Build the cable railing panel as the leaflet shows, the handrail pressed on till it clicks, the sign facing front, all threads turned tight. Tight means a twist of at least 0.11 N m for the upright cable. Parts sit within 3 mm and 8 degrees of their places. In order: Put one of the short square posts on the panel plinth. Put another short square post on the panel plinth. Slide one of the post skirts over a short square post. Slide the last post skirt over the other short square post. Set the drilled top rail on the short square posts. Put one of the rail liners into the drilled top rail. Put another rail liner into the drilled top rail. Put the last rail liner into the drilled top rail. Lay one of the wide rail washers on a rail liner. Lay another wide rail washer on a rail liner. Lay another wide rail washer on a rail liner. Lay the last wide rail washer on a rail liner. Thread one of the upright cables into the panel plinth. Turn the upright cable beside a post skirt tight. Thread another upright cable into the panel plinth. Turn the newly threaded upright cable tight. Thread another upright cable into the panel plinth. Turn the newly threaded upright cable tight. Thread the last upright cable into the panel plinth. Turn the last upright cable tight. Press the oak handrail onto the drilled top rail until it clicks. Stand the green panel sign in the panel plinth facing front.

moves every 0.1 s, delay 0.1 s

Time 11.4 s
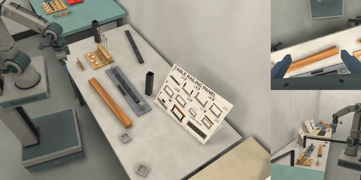C551 R394721474500600501468499595110e314633490

hold
R501501508500499500500
R502503521500497500495
R503506538500495500500
R504508552500493500494
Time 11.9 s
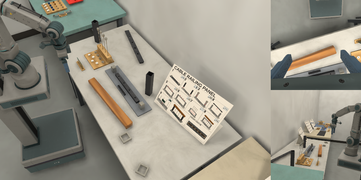C551 R394722480500600501466499594105e314633490

R505509562500492500500
R506509565500492500497
R506508566501492500500
R506508566501492500497
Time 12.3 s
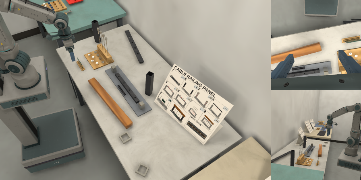C551 R396726505499600500456500590099e316633491

R506508567501491500500
R507509567501491499496
R507509566501491499500
R506508566501491500497
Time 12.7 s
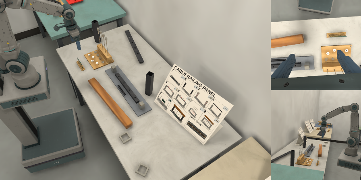C551 R398729532500600500445500583092e328633493

R507509566501491500500
R507510566501491500496
R507510566501491500500
R506509566501491500497
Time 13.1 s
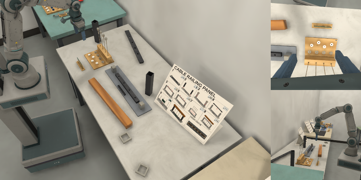C551 R400733560499600500434500575085e344637500

R507510565501491500500
R508510565501490500496e538526534
R509511565501490499500e536530538
R510512564500491499497
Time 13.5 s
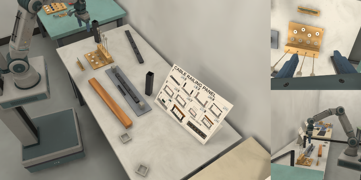C551 R403737587499600500424499565078e361646514

R510514564500492500500
R511516563501492500500
R513518561501493499500
R514518559500493499497
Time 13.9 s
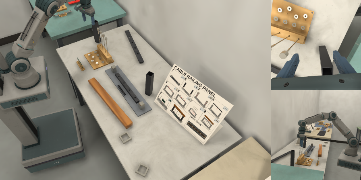C551 R406742614499600500417499556075e372661533

R512517551500495499500
R510514538501496499500
R507508521
R504503508
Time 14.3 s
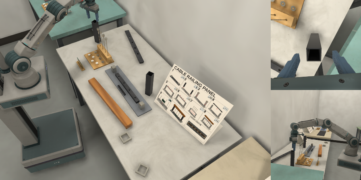C551 R410748633499600500413499550072e374682552

R502501501500500500500
hold
hold
R501501499
R502508498500504500500
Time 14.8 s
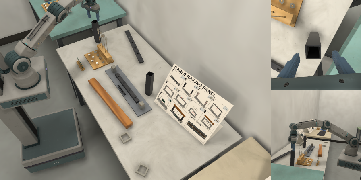C551 R411749634499600500413499550072e374685555

R503517498500507500489
R503524498500507500500
R502526498500505500487
R501525499500503500500
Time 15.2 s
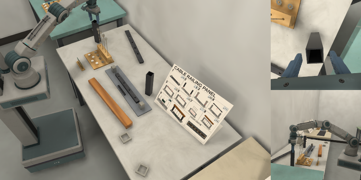C551 R412755633499600500417499556061e375687554

R501522500
R500514500
hold
hold
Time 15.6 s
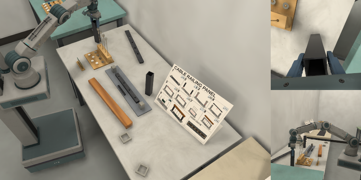C551 R412764633499600500419499558048e376689555

R501499499500500500477
hold
hold
hold
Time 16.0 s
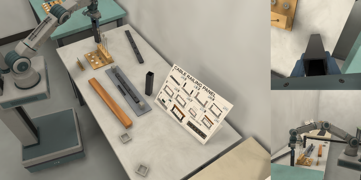C551 R412764633499600500419499558037e376689555

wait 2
R500497500
R500491500e501492499
R499482500e501483499
R500474499e500477499
R500472500e499477500
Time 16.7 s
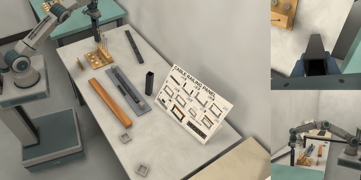C551 R412761633499600500419500558038e377686555

R500473500e499477500
R499477500e500478500
R500480500e500479500
R500485500e501481500
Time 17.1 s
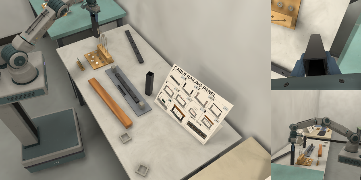C551 R412750633499600500419499558038e376676555

hold
R500498499
hold
hold
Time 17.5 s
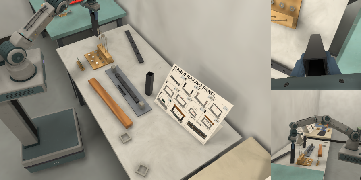C551 R412747633499600500419500558038e377672555

hold
B500500499
B503500492
B508500479
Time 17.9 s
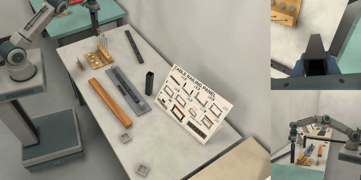C551 R412746633499600500419499558038e377672555

R502499499 B514500462
B519499448
R502499498 B523499437
R501499498 B525498430
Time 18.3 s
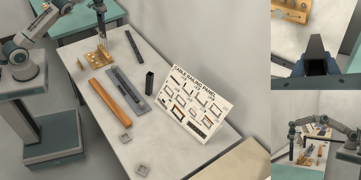C551 R430746624499600500424500565038e388672549

R501499499 B527498425
B528498422
B529498424
B528498427
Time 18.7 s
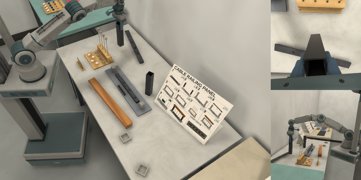C551 R468746597499600500440499580038e411672533

B525498434
B521499443
B517499455
R498498501 B512499469
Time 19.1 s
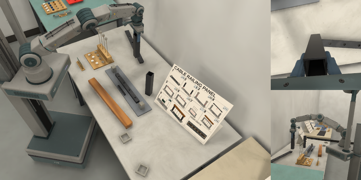C551 R498747564499600500457499590038e428672513

R498499502 B506499483
R498498503
hold
R499499500
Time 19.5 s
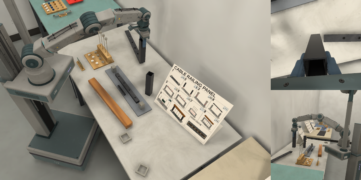C551 R505746554499600500462499593038e433672507

hold
hold
hold
R487498497500499500500
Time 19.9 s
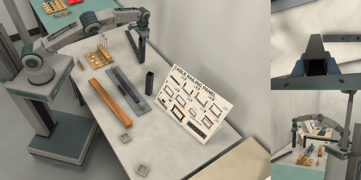C551 R504746555499600500462499593038e433672507

R472497493500497500500
R454494489500496500500
R442493487500495500500
R436493486500495500500
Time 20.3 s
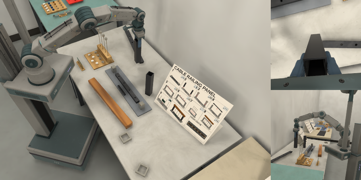C551 R494746552500600500459500591038e428660502

R434493485500494501500
R435493485500494501500
R438494486499495501500
R450495489499496501500
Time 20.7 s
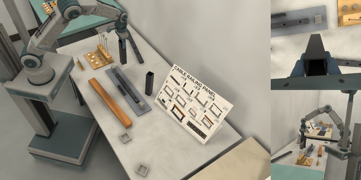C551 R468744545500600501452500588038e413640494

R464496493500497501500
R482498496500498501500
hold
R500499500
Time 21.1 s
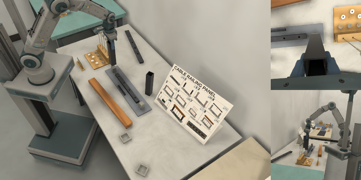C551 R452743541500600500448500586038e403632491

hold
R500500500
R501508499
R502516498
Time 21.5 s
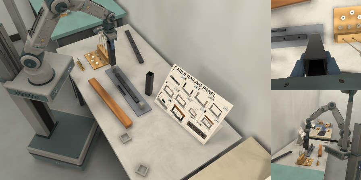C551 R452743541499600500448500585038e403632491

R502519498
R501518499
R500517500e511508501
R500517500
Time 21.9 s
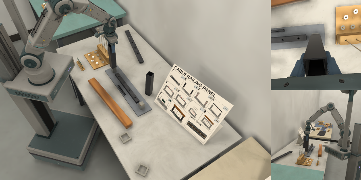C551 R452750540499600500448500585038e407635492

R500518500
R499517500
R499514500
R499510500
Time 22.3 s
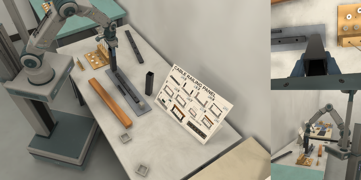C551 R453758541499600500448500585038e411638494

R500508499
R500507500
R500504500
hold
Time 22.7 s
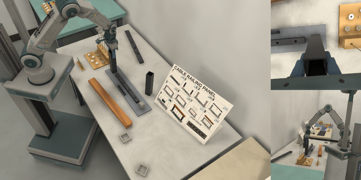C551 R453762541499600500448500585038e413640495

hold
R500502500500500500520
R500501500
R500500500
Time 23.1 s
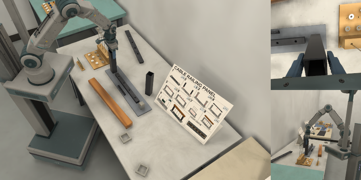C551 R453762541500600499448500586058e413640495

hold
hold
hold
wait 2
R500488499
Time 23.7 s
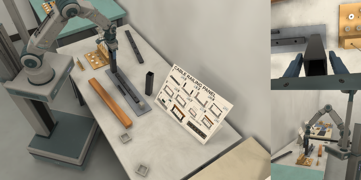C551 R453762541500600499448500585058e413640495

R500474499
R503458497500499500500
R508450493500498500503
R521454482500495500500
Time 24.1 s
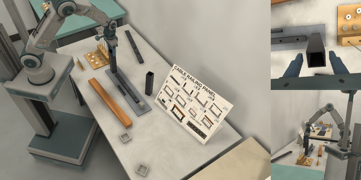C551 R453752540500600500448500585058e408636492

R534464471500492500500
R544479463500491500500
R547491461500491500504
R548501460500491500500
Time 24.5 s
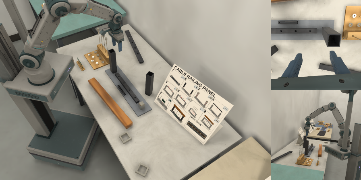C551 R465736530500600500439500580061e406633484

R549506460500492500503e527525478
R548510460500491500500
R547512461500490500500
R547514462500490500500
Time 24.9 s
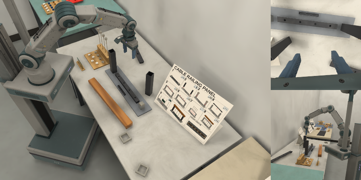C551 R486738514499600500430499571068e417643475

R547516462500491499503
R545517462499492499500
R541517465499493499500
R533514472500494499500
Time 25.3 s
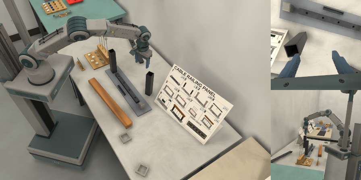C551 R506744499499600500421499561071e428658470

R523511480500496500500
R512505490
hold
hold
